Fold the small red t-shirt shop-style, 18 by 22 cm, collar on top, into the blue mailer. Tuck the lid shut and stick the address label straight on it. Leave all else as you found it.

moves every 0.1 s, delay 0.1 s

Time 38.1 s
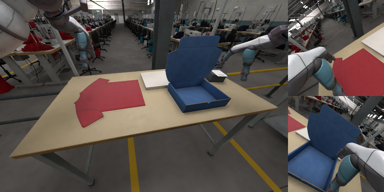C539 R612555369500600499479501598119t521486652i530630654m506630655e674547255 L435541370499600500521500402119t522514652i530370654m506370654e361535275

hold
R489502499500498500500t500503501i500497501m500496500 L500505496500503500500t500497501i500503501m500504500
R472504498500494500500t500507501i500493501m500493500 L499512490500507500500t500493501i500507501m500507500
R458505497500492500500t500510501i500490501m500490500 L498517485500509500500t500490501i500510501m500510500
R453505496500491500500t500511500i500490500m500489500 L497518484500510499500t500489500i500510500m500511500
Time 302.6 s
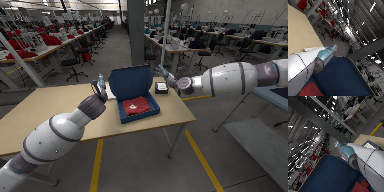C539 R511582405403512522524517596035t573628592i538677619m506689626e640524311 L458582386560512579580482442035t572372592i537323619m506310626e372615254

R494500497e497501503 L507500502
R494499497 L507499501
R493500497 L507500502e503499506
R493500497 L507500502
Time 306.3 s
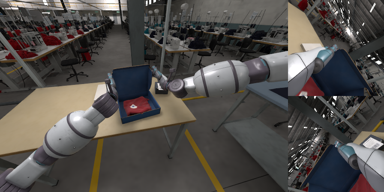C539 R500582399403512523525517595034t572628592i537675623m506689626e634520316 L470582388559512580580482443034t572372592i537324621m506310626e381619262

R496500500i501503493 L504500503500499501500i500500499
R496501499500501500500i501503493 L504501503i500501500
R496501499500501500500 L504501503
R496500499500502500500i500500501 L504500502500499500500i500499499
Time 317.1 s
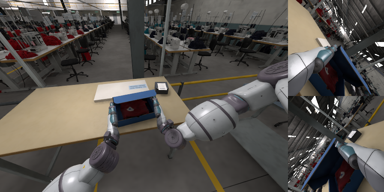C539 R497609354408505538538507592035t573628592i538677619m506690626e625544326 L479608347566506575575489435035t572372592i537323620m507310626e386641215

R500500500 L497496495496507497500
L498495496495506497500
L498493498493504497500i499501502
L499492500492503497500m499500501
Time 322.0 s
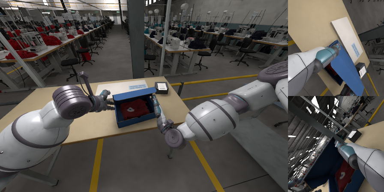C539 R497609354408505538538507592035t573628592i537677620m506690626e625544326 L474589351581531549553425460046t589383588i537324621m507311626e368611253

Lt510509502
Lt509509503
Ri500498503 Lt508510505
Ri500497503 Lt505511508
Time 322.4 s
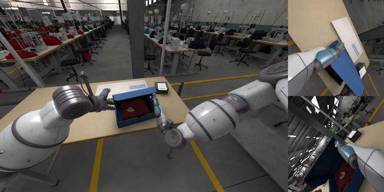C539 R497609354407505538538507592035t573628592i537677619m506690626e625544326 L474589351581531549553425460056t602393589i537324621m507311626e368611253

Lt502510509
Ri500498502 Lt500510510
Ri500499502 Lt500510510
Lt499510509
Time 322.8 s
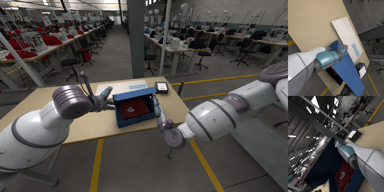C539 R497609354407505538538507592035t573628592i537676619m506690626e625543326 L474589351581532549553425460068t606405599i537324621m507311626e368611253

Lt500509507
Lt500509505
Lt501508504
Lt502509503
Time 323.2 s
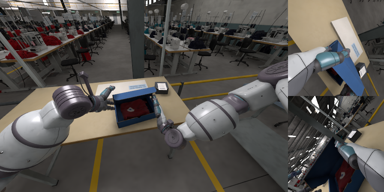C539 R497609354408505538538507592035t573628592i537677620m506690626e625544326 L474589351581531549553425460080t606417609i538324621m507311626e368611253

Ri500499502 Lt501504501
Lt486487499
Lt485486498
Ri501499501 Lt485487498
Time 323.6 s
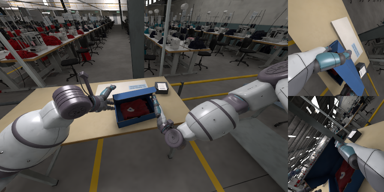C539 R497609354408505538538507592036t573628592i537678619m506690626e625544326 L474589351581531549553425460084t604421612i538324621m507311626e368611253

Ri500498502 Lt489492497
Lt490494496
Ri500499500 Lt492495497
Lt498499500
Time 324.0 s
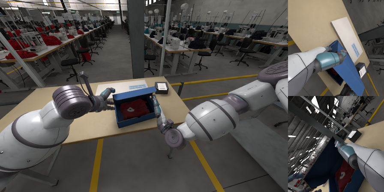C539 R497609354408505538538507592036t573628592i538677620m506690626e625544326 L474589351581531549553425460069t586406608i538324621m507311626e368611253

Ri500498501 Lt499500500
Ri500498502
Ri500497503
Ri500499502
Lt499500500
Ri500498503 Lt500499498
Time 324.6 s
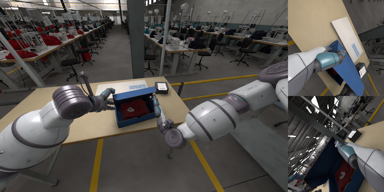C539 R497609354407505538538507592035t573628592i538677619m506690626e625544326 L474589351581531549553425460067t583405607i538324621m507311626e368611253

Lt499500500
Lt499500500
Lt499500500
hold
Ri500498503 Lt499500499
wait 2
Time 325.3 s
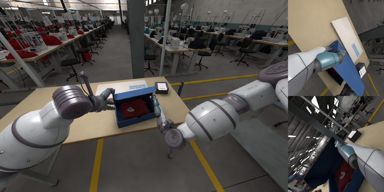C539 R497609354408505538538507592035t573628592i538677619m506690626e625544326 L474589351581531549553425460067t581404606i538324620m507311626e368611253

Ri500499501 Lt499499499
Lt498499499
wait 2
L501501500499500500500t501501499
L502501502497499502500t502503500
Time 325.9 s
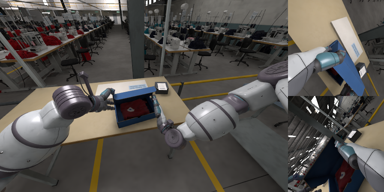C539 R497609354408505538538507592036t573628592i538678619m506690626e625544326 L474589351581532549553425460066t579404605i538324621m507311626e368611253

L504502504496499504500t504504500e505493517
Ri500499501 L506502505495499505500t501502499e507491522
L506503505494499506500t497498499
Ri500498501 L505502505495499505500t495496499
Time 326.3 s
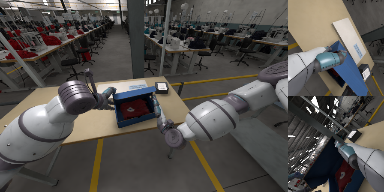C539 R497609354408505538538507592036t573628592i538678619m506690626e625543326 L476590352578540549559427466070t582407604i538323620m507311626e370609259

Lt495496498
Lt496496497
Ri500497503 Lt497497498
R500500500500500500500 L500500500500500500500
Lt498499499
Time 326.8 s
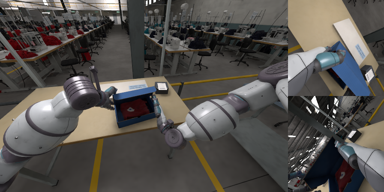C539 R497609354407505538538507592035t573628592i537677619m506690626e625543326 L476590353576544548562428469066t578403602i537323620m507311626e372607264

Ri500497503 L500500501499500500500t500500499
Ri500497503 L502501502498500502500t501502500
Ri501497503 L504502504496499504500
R499500500 L505503505495499504500
